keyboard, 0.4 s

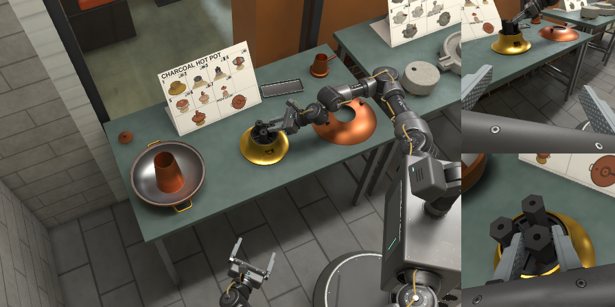R 107 1488 1129, -80 56 19, 24 1 97, 35. L 22 1417 558, 34 20 92, 91 18 -38, 110. Base. Camera 1623, -4 83 55, 100 4 0

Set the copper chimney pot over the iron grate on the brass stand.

R> d15 r59 s8 q2 l3 x15
